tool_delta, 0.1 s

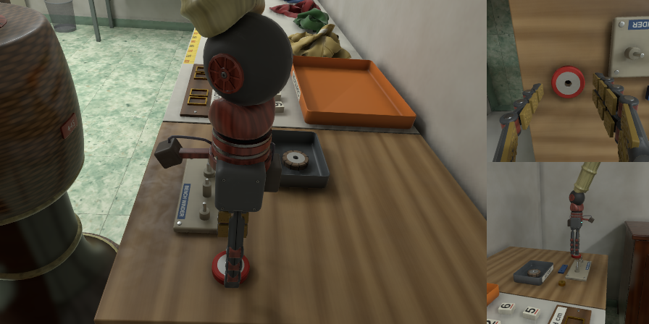R 10 396 308, -1 100 0, -2 0 100, 74. Camera 1204, 4 61 79, 100 -6 0

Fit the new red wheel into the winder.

R500501518500500500492
